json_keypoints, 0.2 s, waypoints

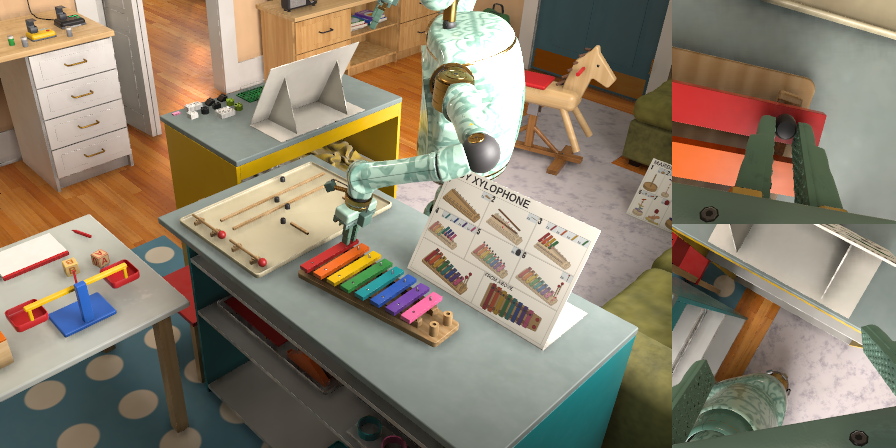R 327 -363 382, 41 -2 -91, -2 -100 1, 110. L 350 516 69, 16 -14 -98, -64 -76 0, 14. Base. Camera 258 2058 1127, 7 -83 -55, -100 -8 0
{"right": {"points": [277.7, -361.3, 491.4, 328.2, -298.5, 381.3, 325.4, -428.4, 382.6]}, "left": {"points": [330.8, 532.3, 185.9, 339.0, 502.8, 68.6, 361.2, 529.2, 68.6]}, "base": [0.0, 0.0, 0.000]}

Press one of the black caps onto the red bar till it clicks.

{"right": {"points": [277.3, -361.5, 491.9, 328.1, -298.7, 381.9, 324.9, -428.7, 383.0]}, "left": {"points": [330.7, 533.1, 186.0, 335.1, 499.5, 68.6, 364.9, 535.0, 68.7]}, "base": [-0.1, 0.1, 0.000]}
